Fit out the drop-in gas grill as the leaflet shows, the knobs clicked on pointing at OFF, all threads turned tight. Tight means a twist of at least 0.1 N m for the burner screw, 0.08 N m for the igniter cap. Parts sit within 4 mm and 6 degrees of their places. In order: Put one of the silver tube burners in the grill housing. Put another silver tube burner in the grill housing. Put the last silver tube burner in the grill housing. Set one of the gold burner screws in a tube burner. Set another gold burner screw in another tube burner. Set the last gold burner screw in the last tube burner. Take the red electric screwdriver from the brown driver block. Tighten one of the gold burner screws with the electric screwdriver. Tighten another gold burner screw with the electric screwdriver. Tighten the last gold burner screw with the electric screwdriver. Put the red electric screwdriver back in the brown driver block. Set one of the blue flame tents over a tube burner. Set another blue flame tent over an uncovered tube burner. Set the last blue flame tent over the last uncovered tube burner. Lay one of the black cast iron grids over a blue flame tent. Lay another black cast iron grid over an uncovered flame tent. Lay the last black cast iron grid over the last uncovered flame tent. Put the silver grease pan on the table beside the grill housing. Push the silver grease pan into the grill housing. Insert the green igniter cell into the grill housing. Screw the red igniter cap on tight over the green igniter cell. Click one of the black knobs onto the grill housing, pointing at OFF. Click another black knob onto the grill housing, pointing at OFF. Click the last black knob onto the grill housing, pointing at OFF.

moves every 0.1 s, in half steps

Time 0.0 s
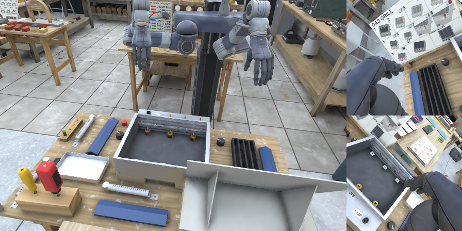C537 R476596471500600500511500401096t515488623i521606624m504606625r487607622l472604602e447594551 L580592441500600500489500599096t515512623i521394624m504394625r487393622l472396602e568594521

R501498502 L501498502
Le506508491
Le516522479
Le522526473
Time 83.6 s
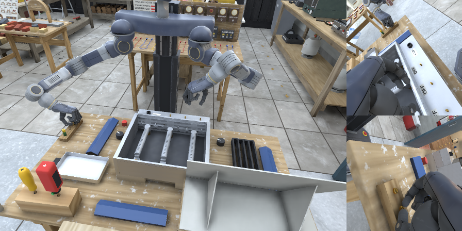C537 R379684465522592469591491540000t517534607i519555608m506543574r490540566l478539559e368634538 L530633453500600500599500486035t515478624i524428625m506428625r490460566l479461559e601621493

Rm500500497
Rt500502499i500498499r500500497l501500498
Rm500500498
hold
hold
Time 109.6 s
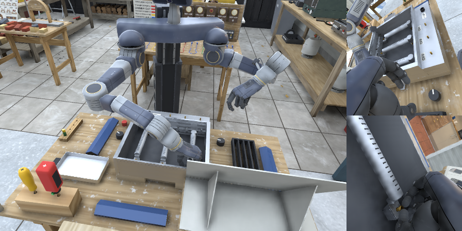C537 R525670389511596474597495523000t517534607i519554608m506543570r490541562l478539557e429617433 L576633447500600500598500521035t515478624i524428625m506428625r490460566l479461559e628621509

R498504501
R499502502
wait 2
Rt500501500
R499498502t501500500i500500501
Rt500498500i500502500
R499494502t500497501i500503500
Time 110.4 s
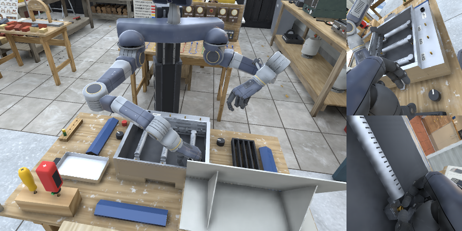C537 R525670389511596474597495523000t517534607i519555609m506543570r490541562l478539557e429617433 L576633447500600500598500521035t515478624i524428625m506428625r490460566l479461559e628621509

R499482502t500495500i500505499
R498466501t500495501i499508500m500500502r500500502l500500501
R498450501t501498499i499507500l500500502
R499444502m500500503e499468496
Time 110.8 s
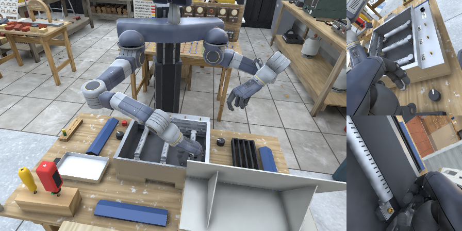C537 R525662389511596474597495523010t517529607i518563608m506543572r491541564l478539558e429614433 L576633447500600500598500521035t515478624i524428625m506428625r490460566l479461559e628621509

R499462504t500501499r500500502l501500502
Rt500501500m500500502
Rr500499501
hold
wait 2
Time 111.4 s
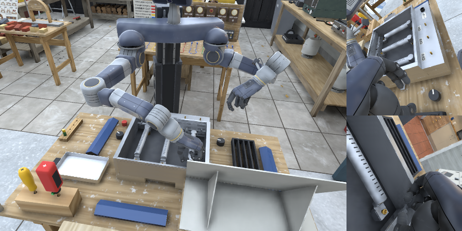C537 R525659389511596474597495523009t517530607i518564608m506543574r491540566l479539560e429611433 L576633447500600500598500521035t515478624i524428625m506428625r490460566l479461559e628621509

R498460501
R498428501
R499446502e503468497
Re502486499
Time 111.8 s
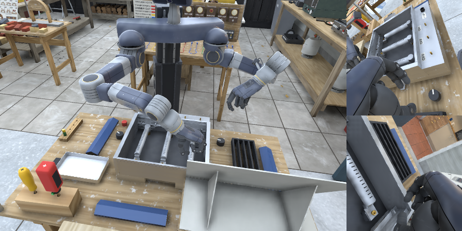C537 R525649389511596474597495523009t517530607i518564608m506543574r491540566l479539560e428606432 L576633447500600500598500521035t515478624i524428625m506428625r490460566l479461559e628621509

hold
hold
R498498501
hold
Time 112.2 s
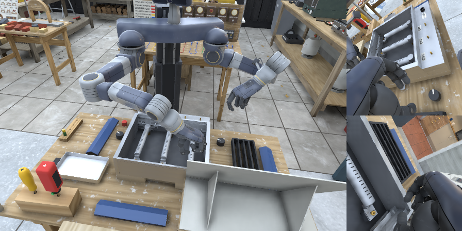C537 R525649389511596474597495523009t517530607i518564608m506543574r491540566l479539560e429605432 L576633447500600500598500521035t515478624i524428625m506428625r490460566l479461559e628621509

Rt500499501i499501502m500500501
Rt501493509i499509511m499501512r500499505l500500501
Rt501482517i497524517m498511532r499501525l501498514
Rt500469516i500534513m497540547r497527550l499509538
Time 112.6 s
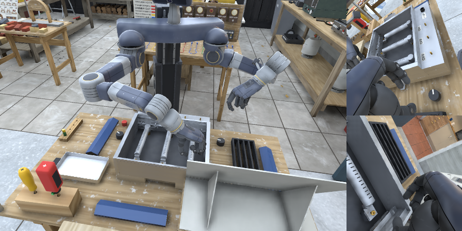C537 R525649389511596474597495523032t519518620i515582624m505547597r490538582l480537568e429605432 L576633447500600500598500521035t515478624i524428625m506428625r490460566l479461559e628621509

Rt498468508i504530504m498559537r497555550l493541547
Rt498477501i503516499m499552518r498564529l492564528
Rt498488498i504506499m501527503r500537507l492554505
Rm501510500r500517498l499528493
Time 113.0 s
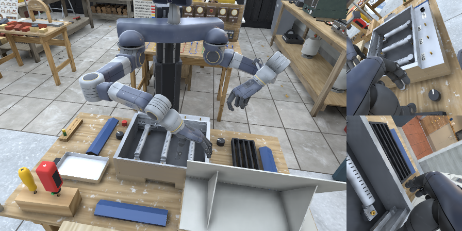C537 R525649389511596474597495523096t516489623i520605624m504604626r488600623l471599605e429605432 L576633447500600500598500521035t515478624i524428625m506428625r490460566l479461559e628621509

Rt499498499r500507498l500509495
R482494497500508500500t499510501i501492501m500492499r500496499l502491504
R451484489504522501500t499512501i500488501m500488499r500489500l501490505
R428478481504532501500t500515501i500487501r500488500l500489504
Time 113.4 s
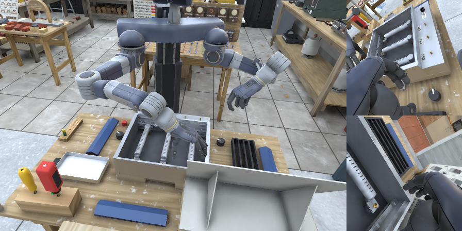C537 R518647387507597475599496512083t515498624i521595626m504596625r487596622l473592608e425604434 L577633447500600500598500521035t515478624i524428625m506428625r490460566l479461559e628621509

R421476479504536501500t500512500i500489500m500488500r500489500e448472526 Le499500496
R422476482506536500500t500503500i500499500m500498500r500495500l500501500e454470525
R425476480506534500500t500503500i500499500m500497500r500495500l500501499e458474526
R425476480504534501500t500502500i500497500m500496500e462474527
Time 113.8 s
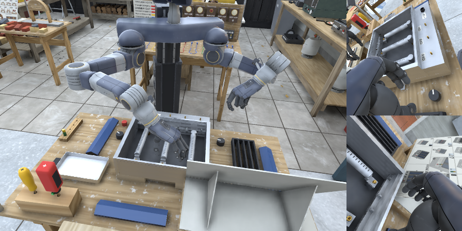C537 R501642382501597478599496485070t515505624i521590626m504591625r487588622l473587610e413598440 L576633447500600500598500521035t515478624i524428625m506428625r490460566l479461559e628621509

R423478480504534501500t500505500i500498500m500498500e463472530
R423478480506534500500l499502499
R425476480506536500500t500501500m500499500
R425476480504536499500t500502500i500499500
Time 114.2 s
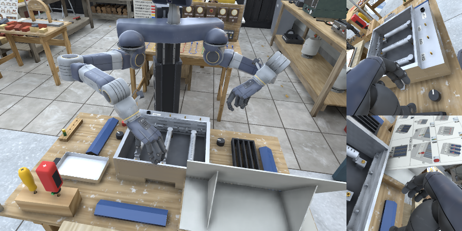C537 R484637377496598482591497459064t515509624i521588626m504588625r487586622l474584611e405593447 L576633447500600500598500521035t515478624i524428625m506428625r490460566l479461559e628621508

R425476480504534499500t500499500i500498500m500497500
R423478480504534499500t500502500i500499500m500499500e477496523
R423478480504534499500t500499500i500498500m500498500e480498522
R423478480505534497500m500499500e483502518
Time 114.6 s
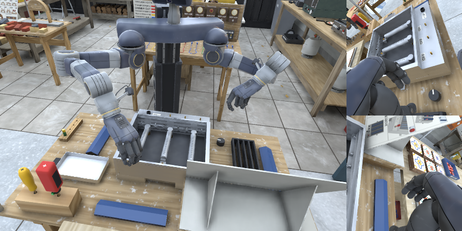C537 R469633373493599487579497439062t515510624i521587626m504586625r487586622l473584611e400591453 L576633447500600500598500521035t515478624i524428625m506428625r490460566l479461559e628621508

R423476480505536497500e486508515
R425476480504536499500
R425476480502534499500
R425476480503534497500e491506510
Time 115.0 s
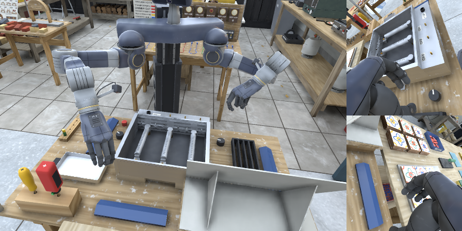C537 R452628368492599492559498420062t515509624i521586626m504585625r487586622l473584611e396591456 L576633447500600500598500521035t515478624i524428625m506428625r490460566l479461559e628621508

R423478480503534497500
R423478480503534497500
R423476480503534497500e499498502
R422476482503534497500e501506498
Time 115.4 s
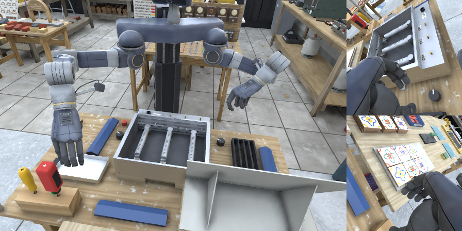C537 R432622363495600497533499406062t515509624i521586626m504585625r487586622l473584611e395591458 L576633447500600500598500521035t515478624i524428625m506428625r490460566l479461559e628621508

R422478482503536497500e502498499
R425478480501536496500e505496495
R425478480501534496500e509502488
R438494486501534496500
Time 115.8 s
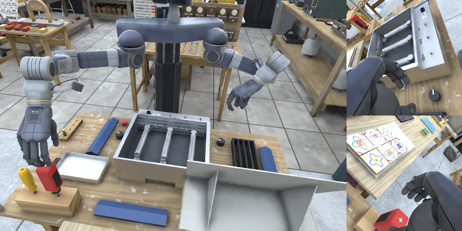C537 R415618358498600500506500400062t515509624i521586626m504585625r487586622l473584611e396591457 L576633447500600500598500521035t515478624i524428625m506428625r490460566l479461559e628621509

R457522491501534496500
R476530496501526498500
R492516500498512499500
hold
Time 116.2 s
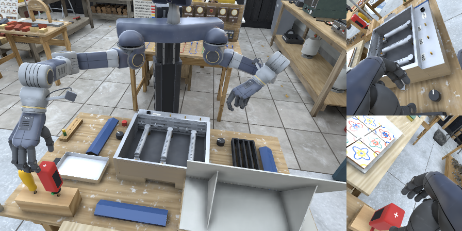C537 R411623357500600500491500400062t515509624i521586626m504585625r487586622l473584611e396593457 L576633446500600500598500521035t515478624i524428625m506428625r490460566l479461559e628621509

hold
R501496502500500500500
hold
hold
hold
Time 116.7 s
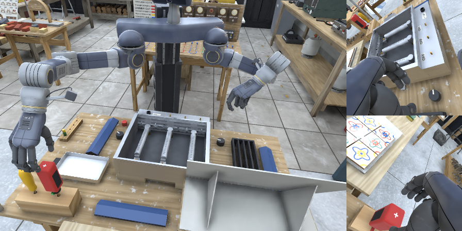C537 R411622357500600500491500400062t515509624i521586626m504585625r487586622l473584611e396593457 L576633447500600500598500521035t515478624i524428625m506428625r490460566l479461559e628621509

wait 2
R501500502
hold
R501498502
hold
R501504502
R501536502
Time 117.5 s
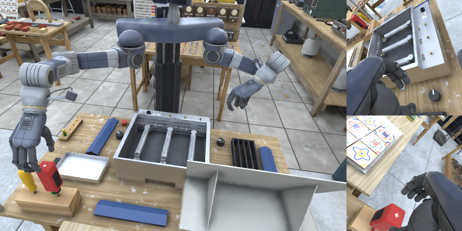C537 R411622357500600500491500400062t515509624i521586626m504585625r487586622l473584611e396593457 L576633447500600500598500521035t515478624i524428625m506428625r490460566l479461559e628621509

R501566504500502500500
R501568502e495532505
R499552502e495520503
R501524502e500512500
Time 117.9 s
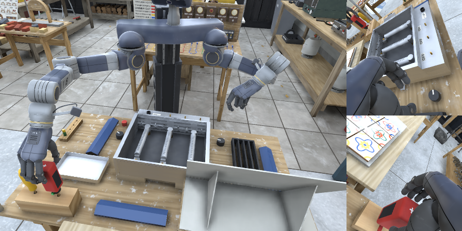C537 R411637357500600500490500401062t515509624i521586626m504585625r487586622l473584611e394600458 L576633446500600500598500521035t515478624i524428625m506428625r490460566l479461559e628621508

hold
R501500504
hold
Rt500504500i500497500m500496500r500496500l499503499
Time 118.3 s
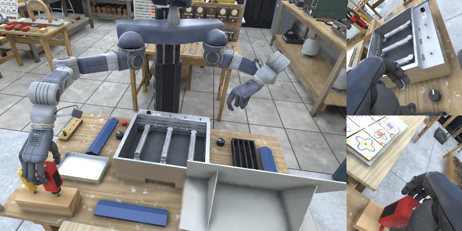C537 R412637357500600500490500400062t515509624i521586626m504585625r487586622l473584611e394600458 L576633447500600500598500521035t515478624i524428625m506428625r490460566l479461559e628622508

Rt500505500i500496500m500495500r500495500l499502499
Ri500496500m500495500r500495500l499502499
Rt500504500i500496500m500495500r500495500l499502498
Rt500504500i500496500m500495500r500495500l499503498
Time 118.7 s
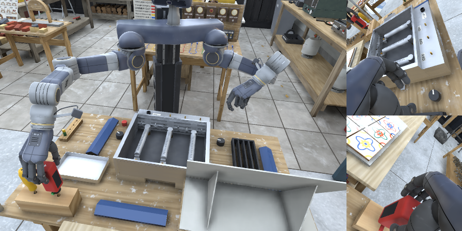C537 R412637357500600500490500400052t515514624i521581626m504580625r488581622l473584611e394600458 L576633447500600500598500521035t515478624i524428625m506428625r490460566l479461559e628622508

Rt500504500i500495500m500495500r500495500
Rt500504500i500495500m500495500r500495500l500497499
Rt500504500i500494500m500495500r500495500l500495500
Rt500504500i500494500m499500500r500495500l500494500
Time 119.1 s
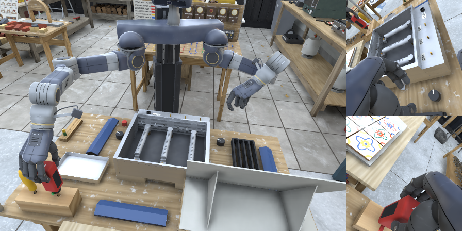C537 R412637357500600500490500400041t516518624i521575626m504574625r488574622l473582609e394600458 L576633447500600500598500521035t515478624i524428625m506428625r490460566l479461559e628622508

Rt499500500i500494500r500494500l500494500
Rt500506499i500496499m500498499r500497500l500492500
Rt501521495i500490497m500493498r500497499l500491500
Rt503535489i500483495m501490497r500495499
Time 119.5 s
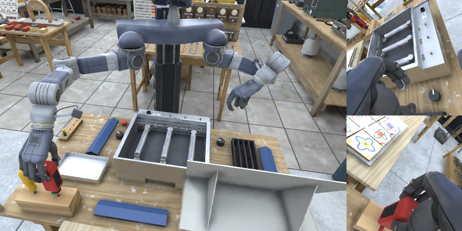C537 R412638357500600500490500400038t516519624i521572625m504573625r487572622l472573609e394600458 L576633446500600500598500521035t515478624i524428625m506428625r490460566l479461559e628622508

Rt503538487i500480495m500490498r500494498
Rt503537487i499479494m500490498l500498500
hold
Rm501489497
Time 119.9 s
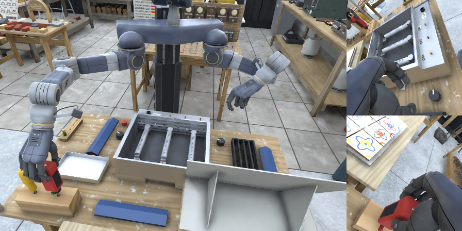C537 R412638357500600500490500400036t517521624i520572625m503572625r487571622l472569609e394600458 L576633447500600500598500521035t515478624i524428625m506428625r490460566l479461559e628622508

Rt502536487i500478494r501495499
hold
R499492502
R499460502
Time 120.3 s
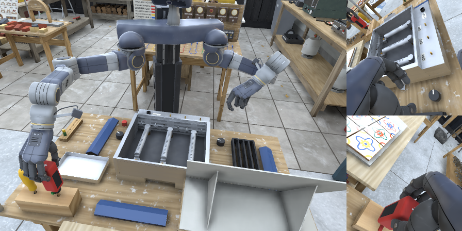C537 R411637357500600500490500400036t517521624i520572625m504572625r487571622l472569609e394600458 L576633446500600500598500521035t515478624i524428625m506428625r490460566l479461559e628622508

R501426502t500536487
R511410505
R525414509
R551438518e514484485
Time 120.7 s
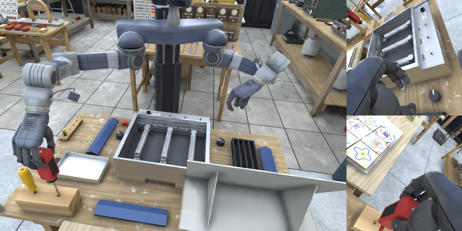C537 R413623357500600500490500401036t516521624i520572626m504572625r487571622l472569609e396593457 L576633446500600500598500521035t515478624i524428625m506428625r490460566l479461559e628622508

R580464525e513508483
R594476527500502500500e515508481
R598478530e521504475
R598480530e527504470
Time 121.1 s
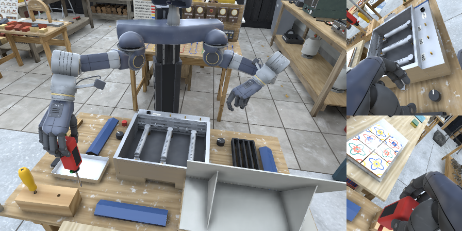C537 R433615363500600500489500401036t516521624i520572626m504572625r487571622l472569609e399594453 L576633446500600500598500521035t515478624i524428625m506428625r490460566l479461559e628622508

R596480529e531492469
R596480529502502501500e535490468
R596480529
R598480530
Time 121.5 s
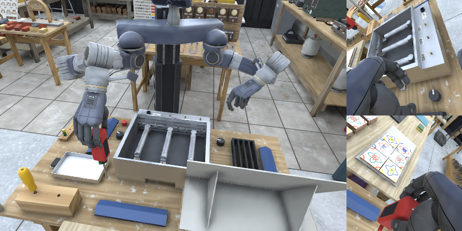C537 R454611369500600500488500401036t516521624i520572626m504572625r487571622l472569609e406592446 L576633446500600500598500521035t515478624i524428625m506428625r490460566l479461559e628622508

R598480530
R596480529
R596480529500500500500e555474471
R596480529500502500500e561472473
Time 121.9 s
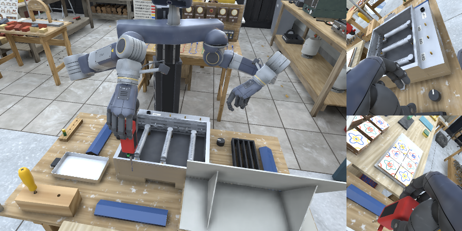C537 R476608375500600500488500401036t516521624i520572626m504572625r487571622l472569609e417588439 L576633446500600500598500521035t515478624i524428625m506428625r490460566l479461559e628622508

R594478529e567474472
R594480529e571476475
R596482529e576478479
R596480529t499536487i500479494e581478482
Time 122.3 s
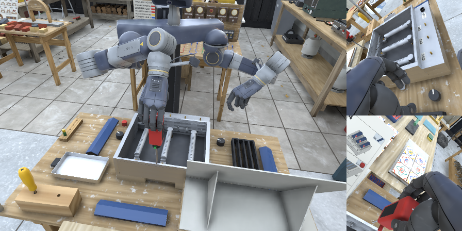C537 R497604381500600500487500401036t516521624i520572626m504572625r487571622l472569609e433582434 L576633447500600500598500521035t515478624i524428625m506428625r490460566l479461559e628622508

R594480529500502500500e582482487
R594486529e585484491
R589500530e580492494
R574526524e562508494
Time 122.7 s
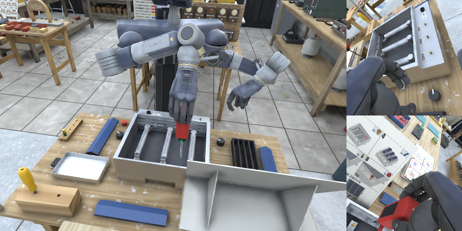C537 R519602387500600501486501401036t515521624i521572626m504572625r487572622l472569609e451579432 L576633447500600500598500521035t515478624i524428625m506428625r490460566l479461559e628622508

R553552518e542524490
R528570512e515536490
R509572504e499540489
R498544501e496528493
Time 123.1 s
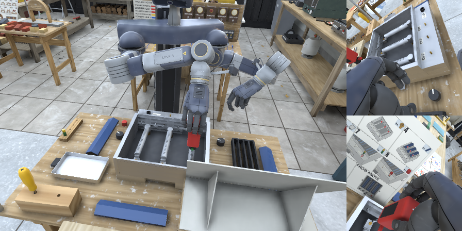C537 R527614390500600500486500401036t515521624i521572626m504572625r487572622l472569609e456586430 L577633447500600500598500521035t515478624i524428625m506428625r490460566l479461559e628622508

R497512503e499510498
Re502500501
hold
hold
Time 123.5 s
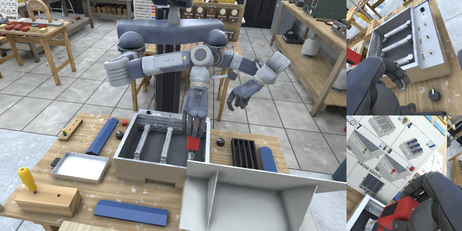C537 R527618390500600500486500401036t515521624i521572626m504572625r487572622l472569609e455587430 L577633447500600500598500521035t515478624i524428625m506428625r490460566l479461559e628622508

R496498501
R496502501502500501500
R496504501
R498504501
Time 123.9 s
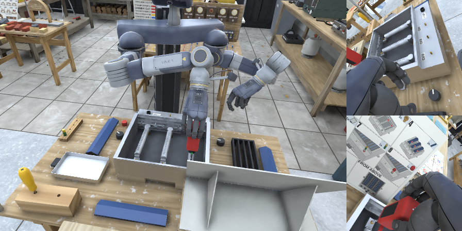C537 R527620390500600501486501401036t515521624i521572626m504572625r487572622l472569609e455587429 L576633447500600500598500521035t515478624i524428625m506428625r490460566l479461559e628622508

R498502501t502536487m500488496r501493498
R497504503
R497504503
R498506501
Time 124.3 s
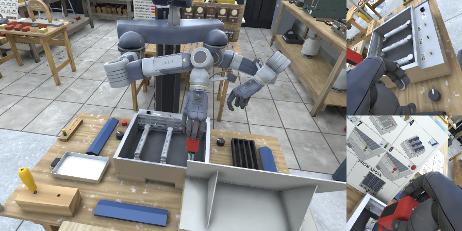C537 R527620390500600501486501401036t516521624i521572626m504572625r488572622l472569609e455588429 L576633447500600500598500521035t515478624i524428625m506428625r490460566l479461559e628622508

R498506501
hold
hold
hold
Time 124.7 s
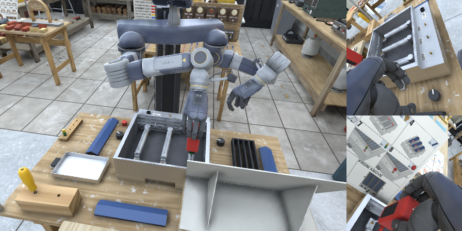C537 R527620390500600501486501401036t516521624i521572625m504572625r488571622l472569609e455588429 L576633447500600500598500521035t515478624i524428625m506428625r490460566l479461559e628622508

hold
hold
hold
hold
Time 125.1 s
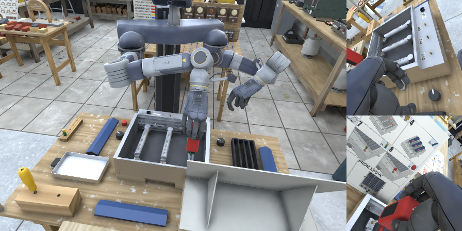C537 R527620390500600501486501401036t516521624i521572625m504572625r488571622l472569609e455588429 L576633447500600500598500521035t515478624i524428625m506428625r490460566l479461559e628622508

hold
hold
hold
hold
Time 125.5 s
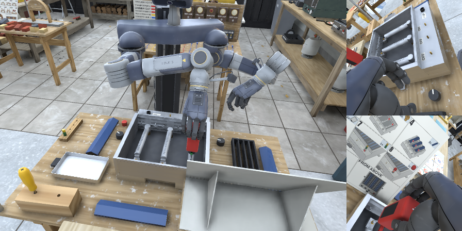C537 R527621390500600501486501401036t516521624i521572625m504572625r488571622l472569609e455588429 L576633447500600500598500521035t515478624i524428625m506428625r490460566l479461559e628622508

hold
hold
hold
hold
